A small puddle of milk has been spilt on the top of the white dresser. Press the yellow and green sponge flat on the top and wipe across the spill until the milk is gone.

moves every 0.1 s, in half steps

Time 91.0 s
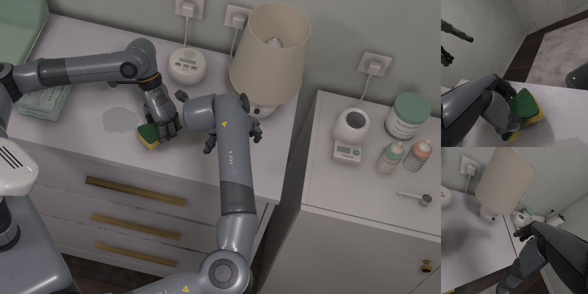C556 R539798456500600499584501555096t517487622i529606624m506607625r482607621e533761355 L493836487501600500437500577041t517484624i526426625m506427625r485431621e397808493

L433546529t500492499
L455550518
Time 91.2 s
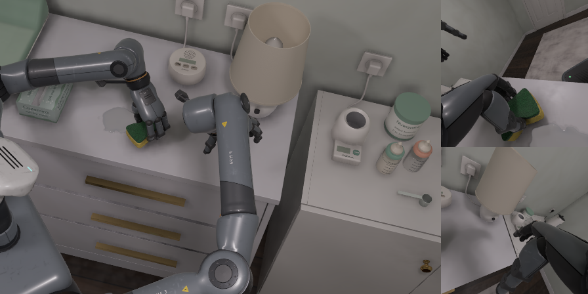C556 R539798456500600499584501555096t517487622i529606624m506607625r482607621e533761355 L486841490500600500437500577041t517484624i526426625m506427625r485431621e390808491

L480542509
L494526504
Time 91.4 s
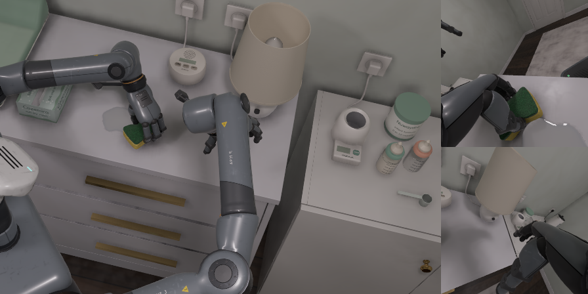C556 R539798456500600500584501555096t517487622i529606624m506607625r482607621e533761355 L485844490501600500437500578040t517483624i526426625m506426625r485431621e387809491

Lr500501500
hold
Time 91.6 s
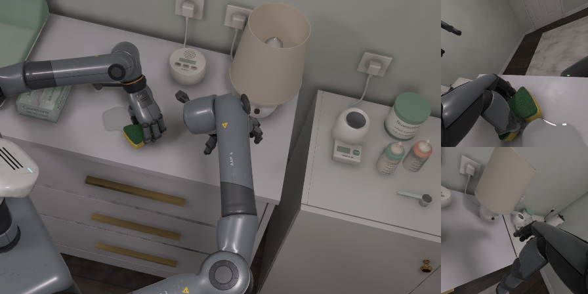C556 R539798456500600500584501554096t517487622i529606624m506607625r482607621e533761354 L485844490501600500437500578041t517483624i526426625m506426625r485430622e387809490

hold
L485512517
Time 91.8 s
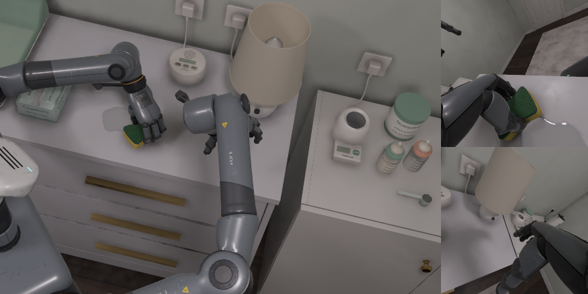C556 R539798456500600500584501555096t517487622i529606624m506607625r482607621e533761354 L485845491501600500437500578041t517483624i526426625m506426625r485429622e387809491

L473514533r500502499
L464514545
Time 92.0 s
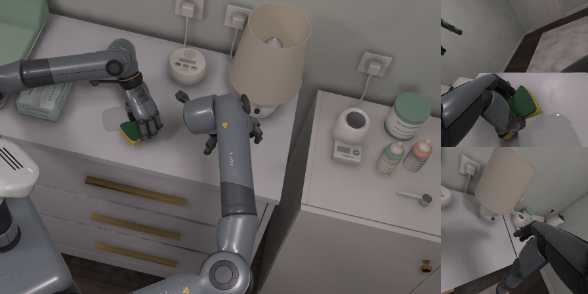C556 R539798456500600500584501555096t517487622i529606624m506607625r482607621e532761355 L482845494501600500437500578040t517482624i526425625m506426625r485429621e385809490

R500502502 L460512550r500502499
L458512554r500501500e476480499
